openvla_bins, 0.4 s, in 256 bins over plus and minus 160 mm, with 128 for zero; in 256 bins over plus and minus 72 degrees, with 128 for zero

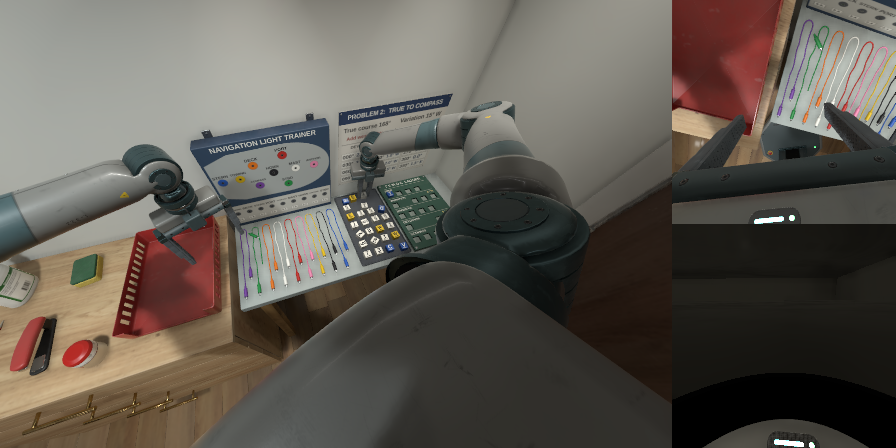R 121 -134 986, -1 52 85, 99 -13 9, 25. L -326 54 611, 0 58 81, 74 -55 39, 128. Base. Camera 751, 0 -58 -81

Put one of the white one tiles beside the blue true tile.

128 121 119 128 128 128 0 128 128 128 128 128 128 255 128 128 128
